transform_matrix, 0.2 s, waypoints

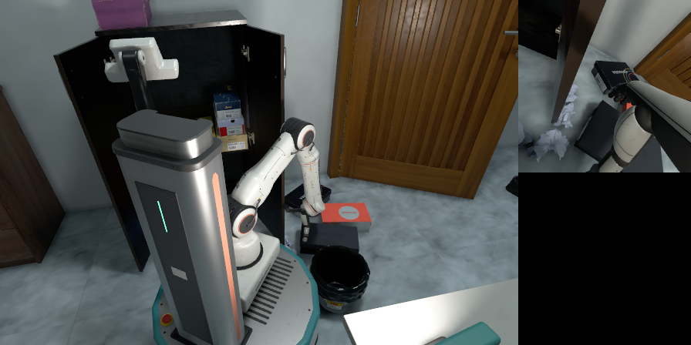R 552 -88 146, -6 3 -100, 94 32 -5, 136, tips 21 -34 164, 30 167 165, 6 167 166, -18 168 161, -40 164 133. Base. Camera -602 -446 1315, 73 39 -56, 44 -90 -5
matrix: -0.321 0.945 -0.061 0.552 0.946 0.323 0.026 -0.088 0.044 -0.050 -0.998 0.146; gripper: 0.136; thumb: 0.021 -0.034 0.164; index: 0.030 0.167 0.165; middle: 0.006 0.167 0.166; ring: -0.018 0.168 0.161; little: -0.040 0.164 0.133
base: 0.000 0.000 0.000

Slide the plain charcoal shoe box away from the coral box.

matrix: -0.283 0.958 -0.050 0.573 0.959 0.284 0.005 -0.090 0.019 -0.047 -0.999 0.153; index: 0.030 0.167 0.164; ring: -0.018 0.167 0.161
